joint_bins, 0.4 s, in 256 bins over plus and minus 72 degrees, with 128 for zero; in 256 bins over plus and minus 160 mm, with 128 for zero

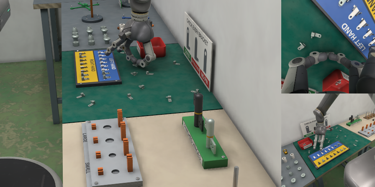R joints 21 53 30 96 -42 50 -125, 617 32 795, -7 7 -100, -69 71 10, 1, tips 0 -14 158, 30 123 158, 0 11 160, -30 120 161. Torso joints 757. Camera 521 -1571 1446, 6 90 -43, 100 -8 -2

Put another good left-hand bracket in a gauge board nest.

128 117 123 140 140 119 163 0 128 130 128 128 121 133 128 126 128 128 125 131 128
